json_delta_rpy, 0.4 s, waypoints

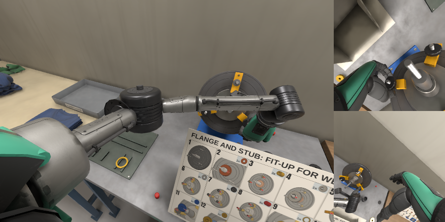R 474 -151 594, 0 0 -100, 100 0 0, 96, tips 15 -12 123, 21 106 124, 4 106 125, -13 107 122, -28 104 102. L 558 -69 178, 87 0 -49, 49 -7 87, 31, tips 17 -24 124, 24 -69 125, 6 -71 125, -10 -40 62, -21 -40 56. Base. Head 26 39. Camera 89 37 566, 68 33 -65, 43 -90 -1

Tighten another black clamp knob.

{"right": {"position": {"x": -0.5, "y": -0.2, "z": 0.1}}, "left": {"position": {"x": -0.2, "y": -1.7, "z": 1.0}, "rotation": {"roll": 44.5, "pitch": 10.6, "yaw": -23.0}, "grip": 0.17, "thumb": {"thumb_x": 0.0, "thumb_y": -25.7, "thumb_z": -7.8}, "index": {"index_x": -1.4, "index_y": 10.6, "index_z": -2.8}, "middle": {"middle_x": -0.5, "middle_y": 13.9, "middle_z": -4.9}, "ring": {"ring_x": 0.1, "ring_y": -0.9, "ring_z": -3.9}, "little": {"little_x": -0.2, "little_y": -1.0, "little_z": -2.8}}, "base": {"forward": -0.1, "left": 0.0, "turn_left": 0.0}}
